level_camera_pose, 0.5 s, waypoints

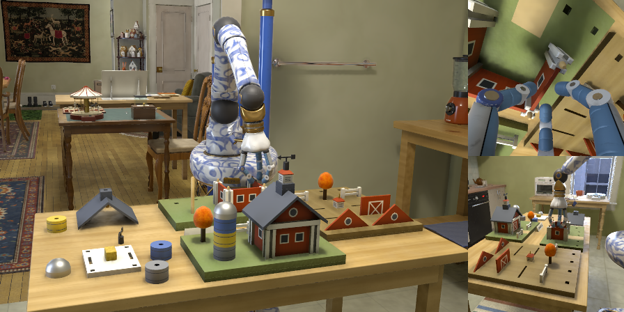R 84 396 1545, 11 99 5, 93 -12 34, 29, tips 0 -22 147, 19 11 147, -20 11 147. Base. Camera 488, 0 21 98, 100 -2 0
R521599636511599505593488534029t500500500i500500500m500500500 B500500500

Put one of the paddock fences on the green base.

R528594640509600504600491500028t500499500
